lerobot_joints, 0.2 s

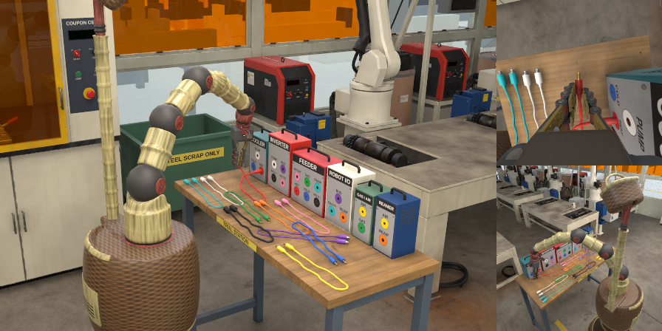R joints -32 35 18 68 12 55 -58, 634 430 79, -2 19 -98, 99 -11 -4, 14. Torso joints 170. Base. Camera -619 -1742 958, 49 81 -34, 86 -51 1
{"j1.pos": -31.7, "j2.pos": 34.9, "j3.pos": 17.5, "j4.pos": 67.7, "j5.pos": 12.1, "j6.pos": 55.3, "j7.pos": -58.2, "grip.pos": 11, "t1.pos": 170.0, "forward.pos": 0.0, "left.pos": 0.0, "turn_left.pos": 0.0}

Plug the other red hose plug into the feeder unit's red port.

{"j1.pos": -31.9, "j2.pos": 32.8, "j3.pos": 16.5, "j4.pos": 68.2, "j5.pos": 11.4, "j6.pos": 57.3, "j7.pos": -53.9, "grip.pos": 0, "t1.pos": 170.1, "forward.pos": 0.0, "left.pos": 0.0, "turn_left.pos": 0.0}
